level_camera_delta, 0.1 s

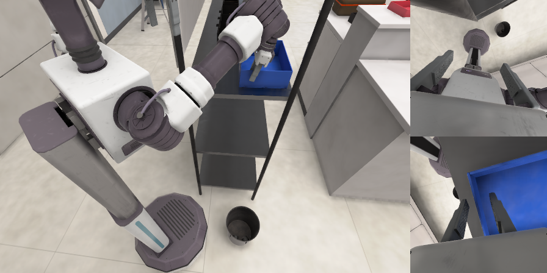R 187 491 752, -24 97 6, 11 -3 99, 44. L -134 224 636, 0 100 0, 71 0 -70, 104. Camera 1718, -3 77 64, 100 4 0

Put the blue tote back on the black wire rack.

R496452494504500500540 L499500499500500500500
